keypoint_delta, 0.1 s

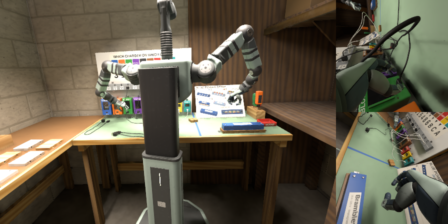R 443 273 1139, 0 100 0, -74 0 68, 14, tips 14 21 90, 14 58 91, 5 37 62, -9 33 55. L -408 351 1452, 3 81 59, -100 -1 5, 34, tips 13 -16 104, 20 -62 105, 5 -63 105, -8 -34 56. Base. Camera 447, -1 25 97, 100 5 0

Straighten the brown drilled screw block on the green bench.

R499500500504499498497499504t500499500i500499500m500500500r500500500 L483496495504499499495499499t500501500i500500500m500500500r500500499 B500500500
